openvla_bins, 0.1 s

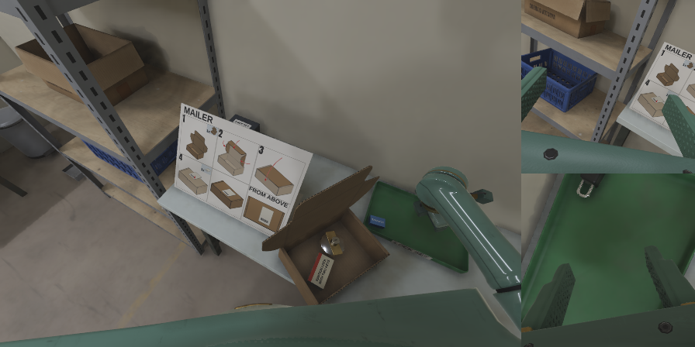R 486 120 646, 48 43 77, 11 84 -54, 67. L -506 180 323, 6 -75 66, 100 1 -8, 110. Base. Camera 693, 0 -59 -81

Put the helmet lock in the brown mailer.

140 127 130 127 134 140 159 128 128 128 128 128 128 255 128 128 128
